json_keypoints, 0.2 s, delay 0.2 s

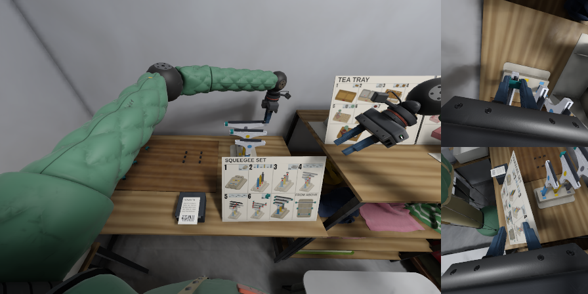R 532 -350 376, -5 62 -79, 100 9 0, 36. L 881 -179 243, -1 2 -100, -100 -9 0, 22. Base. Camera 146 2 696, 73 8 -68, 11 -99 -1
{"right": {"points": [538.1, -423.5, 470.1, 504.0, -352.1, 375.7, 559.5, -347.3, 375.6]}, "left": {"points": [881.8, -181.1, 362.7, 860.1, -180.9, 242.8, 902.2, -177.2, 242.7]}, "base": [0.0, 0.0, 0.000]}

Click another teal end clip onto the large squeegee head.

{"right": {"points": [538.1, -423.3, 470.2, 503.9, -352.1, 375.7, 559.4, -347.3, 375.6]}, "left": {"points": [880.3, -181.3, 356.7, 870.7, -182.1, 236.7, 890.9, -180.2, 236.8]}, "base": [0.1, 0.0, 0.000]}
